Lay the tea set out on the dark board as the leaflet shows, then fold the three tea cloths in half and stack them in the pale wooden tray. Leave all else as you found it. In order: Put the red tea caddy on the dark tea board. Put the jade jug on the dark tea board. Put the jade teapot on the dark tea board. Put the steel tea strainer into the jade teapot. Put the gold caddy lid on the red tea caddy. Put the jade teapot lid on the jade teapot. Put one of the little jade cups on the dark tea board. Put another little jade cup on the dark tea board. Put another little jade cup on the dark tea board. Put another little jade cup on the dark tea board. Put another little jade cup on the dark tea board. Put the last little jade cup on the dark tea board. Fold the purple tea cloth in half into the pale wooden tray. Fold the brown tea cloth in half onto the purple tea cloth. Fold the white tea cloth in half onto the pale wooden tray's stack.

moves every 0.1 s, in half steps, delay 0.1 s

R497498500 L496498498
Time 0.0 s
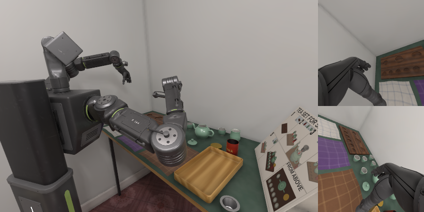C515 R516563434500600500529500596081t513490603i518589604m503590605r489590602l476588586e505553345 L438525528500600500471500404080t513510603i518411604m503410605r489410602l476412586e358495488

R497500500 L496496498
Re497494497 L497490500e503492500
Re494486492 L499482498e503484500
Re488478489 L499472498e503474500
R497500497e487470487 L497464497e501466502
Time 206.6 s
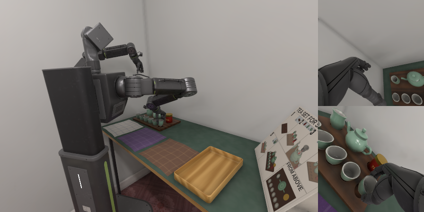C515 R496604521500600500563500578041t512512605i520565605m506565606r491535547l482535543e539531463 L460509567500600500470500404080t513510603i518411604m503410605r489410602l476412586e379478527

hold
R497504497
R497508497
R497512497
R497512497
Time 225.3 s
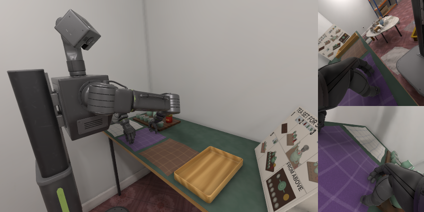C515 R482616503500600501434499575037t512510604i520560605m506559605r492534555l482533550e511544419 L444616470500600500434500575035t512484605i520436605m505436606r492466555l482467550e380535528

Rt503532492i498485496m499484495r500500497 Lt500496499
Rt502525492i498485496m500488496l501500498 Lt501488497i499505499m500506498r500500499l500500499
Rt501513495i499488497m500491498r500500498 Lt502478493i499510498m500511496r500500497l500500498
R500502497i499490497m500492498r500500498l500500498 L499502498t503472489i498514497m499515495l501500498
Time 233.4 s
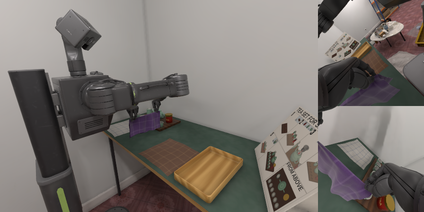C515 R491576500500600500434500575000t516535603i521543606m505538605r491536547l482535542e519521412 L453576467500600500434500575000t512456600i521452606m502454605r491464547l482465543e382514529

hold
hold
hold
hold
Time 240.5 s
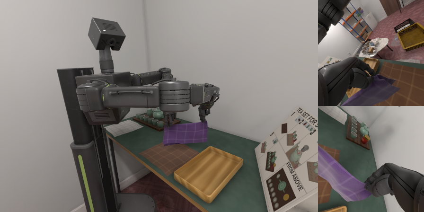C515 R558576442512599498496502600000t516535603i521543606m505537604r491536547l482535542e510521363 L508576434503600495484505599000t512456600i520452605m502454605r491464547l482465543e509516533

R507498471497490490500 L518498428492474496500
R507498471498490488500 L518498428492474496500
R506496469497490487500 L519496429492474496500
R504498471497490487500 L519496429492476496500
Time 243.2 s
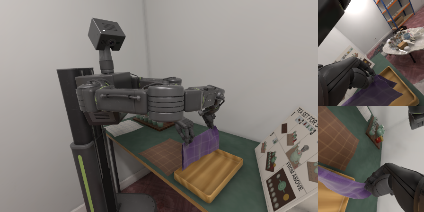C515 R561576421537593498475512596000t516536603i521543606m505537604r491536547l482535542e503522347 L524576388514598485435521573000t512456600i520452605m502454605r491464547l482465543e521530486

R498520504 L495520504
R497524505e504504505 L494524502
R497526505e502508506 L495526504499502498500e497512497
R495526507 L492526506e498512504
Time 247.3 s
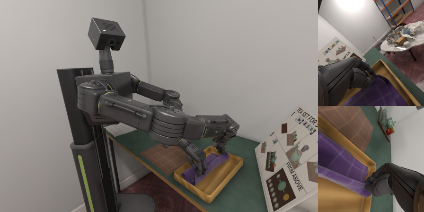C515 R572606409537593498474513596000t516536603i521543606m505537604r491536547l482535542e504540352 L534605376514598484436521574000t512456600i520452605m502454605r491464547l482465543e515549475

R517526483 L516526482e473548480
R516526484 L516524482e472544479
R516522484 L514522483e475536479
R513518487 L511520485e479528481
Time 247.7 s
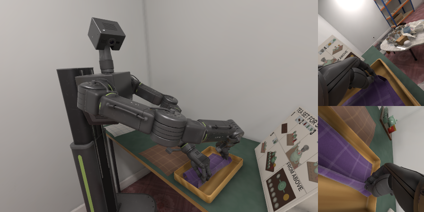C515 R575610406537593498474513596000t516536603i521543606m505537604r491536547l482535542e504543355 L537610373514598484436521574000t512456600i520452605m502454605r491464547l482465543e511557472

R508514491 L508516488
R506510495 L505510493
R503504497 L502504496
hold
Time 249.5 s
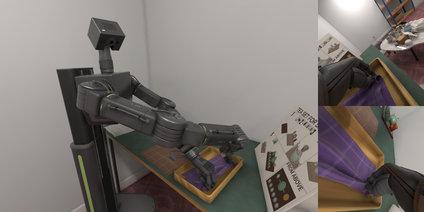C515 R578614403537593498474513596000t516535603i521543606m505537604r491536547l482535542e505546358 L540614369514598484436521574000t512456600i520452605m502454605r491464547l482465543e507561467

hold
R498498501 L498498501
hold
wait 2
R497498503 L498498501
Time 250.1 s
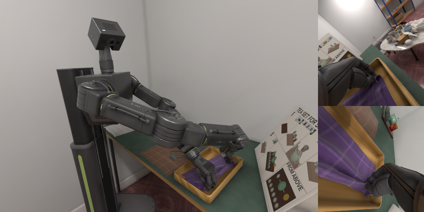C515 R578614403537593498474513596000t516536603i521543606m505537604r491536547l482535542e505546358 L540614369514598484436521574000t512456600i520452605m502454605r491464547l482465543e507561467

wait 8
Rt500522488i494484492m498489492 Lt503485491i497513494r500500501
Rt498512494i497492496m499498497r500499502l501499502 L498498501t502496498i498506497m502506496r501501502l501501502
Rt497497500i499505499m500511500r500499505l501499505 Lt501512503i499498499m502497499r501501505l501503503
Rt496489501i499512500m501517501r500499508l501499507 Lt500520504i499493500m502492500r500501507l501502506
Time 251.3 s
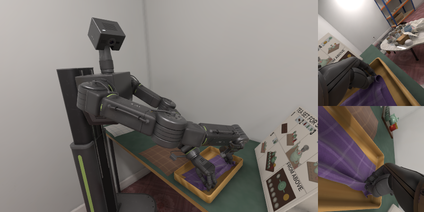C515 R578613403537593498474513596000t516536603i521544606m505538604r491535548l482534544e505546358 L541614369514598484436521574000t512456600i520452605m503453605r492465548l482466544e507561467

Rt496486502i499512499m501518501r500499506l500499505 Lt500522504m501491500r500501506
Ri499508500m501511501r500499504l500499503 Lm501494501l500500503
Rt499496501i499505500m500503501 L498500504t500511502m501498501
Lt501509502r500500501l500500501
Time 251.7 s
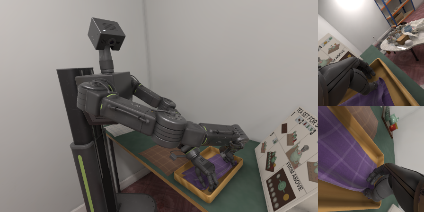C515 R578613403538593498474513596020t512523604i520555605m506556605r491534555l482533550e505546358 L540614369514598484436521574015t512473603i520445605m505445605r492466555l482467549e507561467

R497498500t500501500 Lt501509502
hold
Lt501508502
hold
Ri501500501 Lt501508502
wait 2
Lt500509501
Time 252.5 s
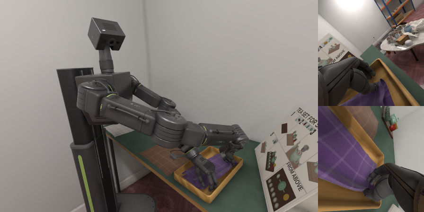C515 R578613403538593498474513596019t512524604i520555606m505555606r491533556l482532550e505546358 L540614369514598484436521574017t513475604i520445605m505445606r492466556l482467550e507561467

L498504501
R500500503i501500500 L496500501
R501496502 L494494499
R501486502 L497486500
R502476499 L500476500
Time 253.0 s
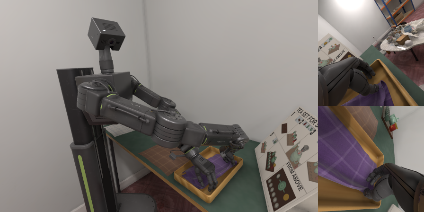C515 R578613403537593498474513596019t512524604i521555606m505555606r491533556l482533550e505546358 L540613369514598484436521574022t512480605i520445605m505445606r492466556l482467550e507561467

R502464499i499499500 L503466497t501501501
R500458500 L502458499t500495500
R497456503 L500456500t500493499
R495456504 L497458503t500494499
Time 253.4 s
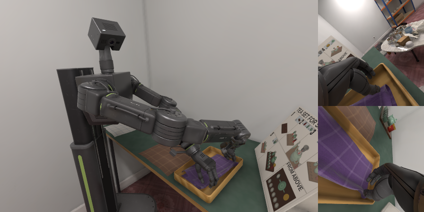C515 R579608403538593498474513596018t512524604i520554606m505555606r491533556l482533550e505543357 L540608368514598484436521574023t513481606i520445605m505445606r492466556l482467550e508559467

R492458506 L495458507
R489458512 L494458508
R487458513 L491458510
R487458513 L491460510e513478513
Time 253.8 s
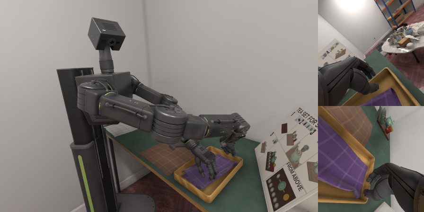C515 R578600404538593498474513596018t512524604i520554606m505555606r491533556l482533550e504539353 L540600369514598484436521574019t513477605i520445605m505445606r492466556l482467550e511556469

R488462510 L491462510
R489470509 L492468509
R492476506 L494476508
R495484507 L497484505
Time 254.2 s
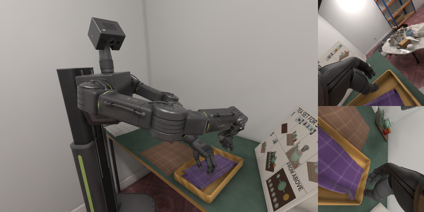C515 R576595405538593497474513596018t512524604i520554606m505555606r491533556l482533550e504537352 L539595370514598484436521574019t513477605i520445605m505445606r492466556l482467550e512553470

L495490504
hold
hold
L498498501
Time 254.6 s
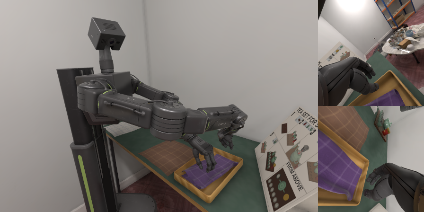C515 R576594406537593498474513596018t512524604i520554606m505555606r491533556l482533550e504536351 L538594371514598484436521574019t513477605i520445605m505445606r492466556l482467550e513552471

hold
hold
hold
R497498503 L498498504
R497498505 L498498507
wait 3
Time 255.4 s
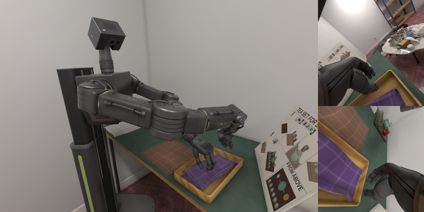C515 R576594406537593498474513596018t512524604i520554606m505555606r491533556l482533550e504536351 L539594371514598484436521574019t513477605i520445605m505445606r492466556l482467550e513552471

R489494493t500499500i500502500m500501500e498490491 L492498509t500501500i500499500m500499500
R479490484t500493500i500507500m500507500 L484496518t500507500i500493500m500493500
R463482468t500488500i500513500m500512500 L470492533t500512500i500488500m500488500
R450476456t500486500i500514500m500514500 L459488547t500514500i500486500m500486500
R434474446498498501500 L446486560
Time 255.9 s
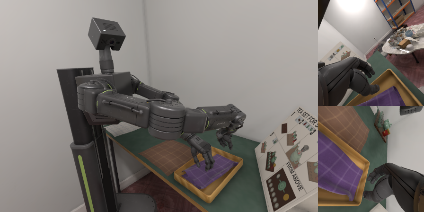C515 R573593404538593498474513596031t512518605i520561606m505561606r491533556l482533550e502534347 L537593374514598484436521574031t513482605i520439605m505439606r492466556l482467550e513553474

R425476440499494506500 L439486574e506506570
R430480447497488513500 L436484579e504504574
R439486455497480518500 L435486585e503502576
R447492464496474524500 L442488590503500503500
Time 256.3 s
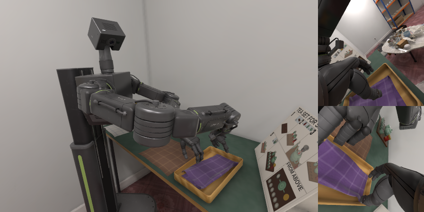C515 R561588394535594498470513594050t512508604i520570606m505571606r491533556l482533550e493531334 L526591386515598484436522573050t513492605i520430605m505429606r492466556l482467550e515555488

R448494468496472527500 L450492596505500506500
R446494467495472528500 L460494599510500509500
R443496466495472528500e503484500 L469496601513500513500
R442496465495472528500e503478500 L479498603516500516500
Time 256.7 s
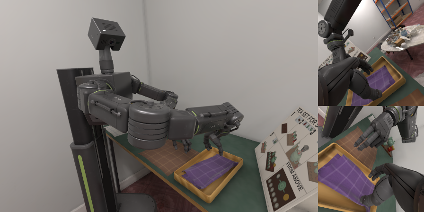C515 R552588388521598501454509588050t512508604i520570606m505571606r491533556l482533550e492530333 L519589402512598486435518574050t513492605i520429605m505429606r492466556l482467550e514554501

R443496466495472525500e503472500 L486500602516500516500e497456581
R447496471496474524500e504474502 L491502596517500514500e500442575
R454496473497478521500e507468505 L494502583516500513500e498446564
R465498480496482517500e509468508 L497502565512500511500e494462552
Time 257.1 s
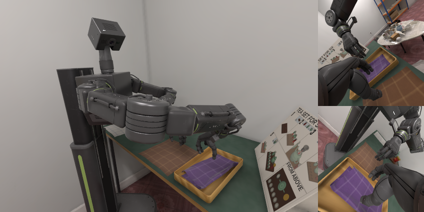C515 R543588383509600501441504581050t512508604i520570606m505571606r491533556l482533550e492526332 L517589417505600494434508575050t513492605i520429605m505429606r492466556l482467550e514549512

R473498486497486513500e509470511 L497502547509500508500e493480532
R484498493e508480509 L499500530e495488522
R492498496498496504500
R496498498
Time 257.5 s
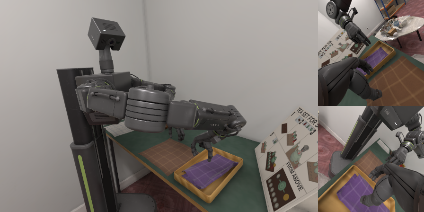C515 R538587380501600501434500575050t512508604i520570606m505571606r491533556l482533550e492521333 L517590426500600499434501575050t513492605i520429605m505429606r492466556l482467550e513545519

hold
hold
hold
R486500509 L499500506
R476500518e499490498 L503502513
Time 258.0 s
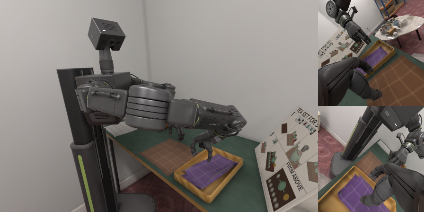C515 R538587380500600500434500575050t512508604i520570606m505571606r491533556l482533550e493521333 L517590426500600500434500575050t513492605i520429605m505429606r492466556l482467550e513544519

R457502530e491482492 L506506526
R442502543e490480491 L509510536
R424504555e487488487 L514512548
R409504565 L518514556
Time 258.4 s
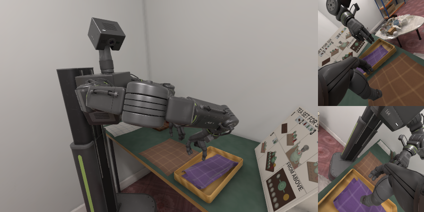C515 R532588384501600500434501575050t512508604i520570606m505571606r491533556l482533550e491518332 L518591430500600500434500575050t513492605i520429605m505429606r492466556l482467550e511544523

R401506569 L519516560
R397508573 L519518560
R397510573 L519520560
R398516574 L517524558
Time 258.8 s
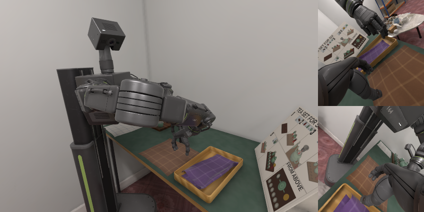C515 R515589397501600499434501575050t512508604i520570606m505571606r491533556l482533550e489518329 L522594440500600500434500575050t513492605i520429605m505429606r492466556l482467550e505543535

R401524575 L516532554
R406534575e529510528 L514540548
R414548572e538516539 L511550538
R424562565e543524545 L506554529
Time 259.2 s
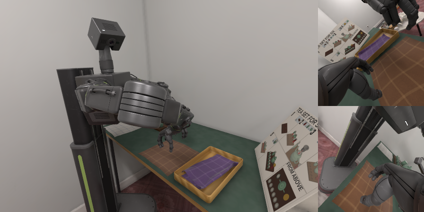C515 R501593408501600499434501575050t512508604i520570606m505571606r491533556l482533550e491519332 L525599448500600500434500575050t513492605i520429605m505429606r492466556l482467550e501543540

R446574548e536538543 L505554522e488510507
R468578527e525546534 L503548516e490516503
R483568511e515542521 L502538512e493516501
R493552504 L501526507e494512502
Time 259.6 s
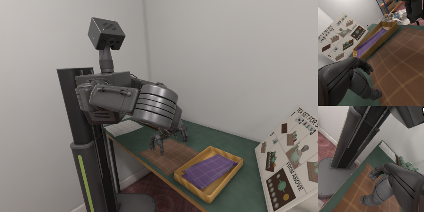C515 R492604417500600499434501575050t512508604i520570606m505571606r491533556l482533550e497524339 L526608452500600500434500575050t513492605i520429605m505429606r492466556l482467550e498545542

R496530501 L498514504
hold
hold
hold
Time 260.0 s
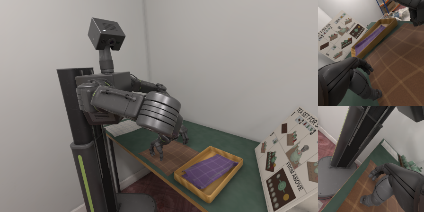C515 R491611417500600500434500575050t512508604i520570606m505571606r491533556l482533550e498528340 L526611453500600500434500575050t513492605i520429605m505429606r492466556l482467550e497547542

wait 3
R500500500 L500500497
R502500499
hold
hold
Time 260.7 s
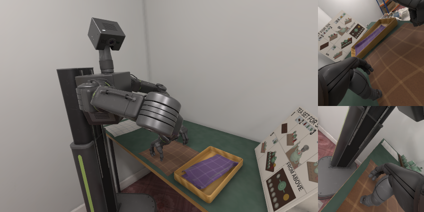C515 R491611417500600500434500575050t512508604i520570606m505571606r491533556l482533550e498528340 L526611453500600500434500575050t513492605i520429605m505429606r492466556l482467550e497547542

R497498500 L497498500
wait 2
R497502500 L497502500
R497506500 L497506500
R497512500 L497510500
R497514500 L500512500
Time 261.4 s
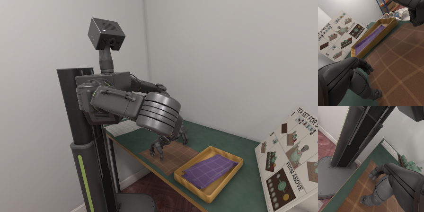C515 R491612417500600500434500575050t512508604i520570606m505571606r491533556l482533550e498529341 L526612453500600500434500575050t513492605i520429605m505429606r492466556l482467550e497547542

R496514498 L500514500
R497512500 L500512500
R497508500 L497510500
R497506500 L497506500
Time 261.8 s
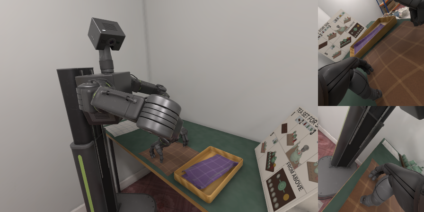C515 R491614417500600500434500575050t512508604i520570606m505571606r491533556l482533550e498530341 L526614453500600500434500575050t513492605i520429605m505429606r492466556l482467550e497548542

R497506500 L497504500
R497506500 L497504500
R500506500 L498504501
L498506501
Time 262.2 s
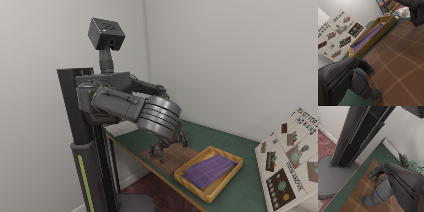C515 R491615417500600500434500575050t512508604i520570606m505571606r491533556l482533550e499531341 L526615453500600500434500575050t513492605i520429605m505429606r492466556l482467550e497549541

R498504501 L500506500
R497504500
R497506500 L497506500
R500500500 L498500501
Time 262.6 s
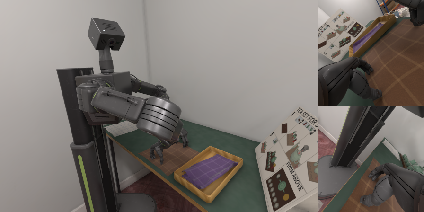C515 R491616417500600500434500575049t512508604i520570606m505570605r491533556l482533550e499531341 L526616453500600500434500575050t513492605i520429605m505430605r492466556l482467550e496549541

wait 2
R497500500
hold
Ri500501499
hold
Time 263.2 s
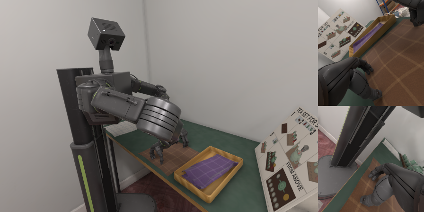C515 R491616417500600500434500575050t512508604i520570606m505570605r491533556l482533550e498531341 L526616453500600500434500575050t513492605i520429605m506429605r492466556l482467550e496549541

hold
R499502498 L497502500m499500500
Ri500500501m499501500 L497504500
R500504500
R498504501500500500500 L500504500
Ri500499500m500501500
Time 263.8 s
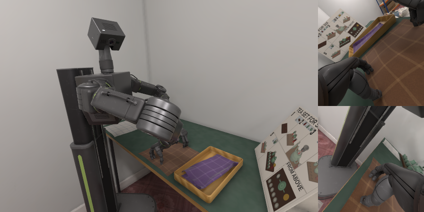C515 R491616417500600500434500575050t512508604i520571605m505571605r491533556l482533550e498531341 L526616453500600500434500575050t512492605i520429605m505429605r492466556l482467550e496549541

L500506500
Lt500499499
hold
Rt501501500
Lt501499500i501499500m500499501
Rm501501500
L498504501
Ri500499500 Lt500497500i501500500m500500501
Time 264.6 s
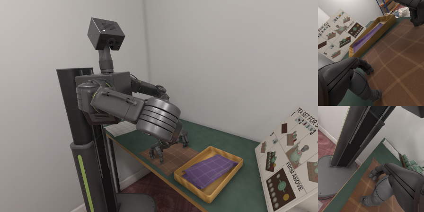C515 R491616417500600500434500575051t512507604i520570605m506571605r491533556l482533550e498532341 L526616453501600499434501575049t513492604i520430605m505430605r492466556l482467550e496550541

Rt500506500i500495500m500496500 Lt500493500i500505500m500505500
Rt500505500
Rt500505500i500495500m500495500
Rt500505500m500495500 Lt500495500i500505500m500505500
Rm500495500 L497506503
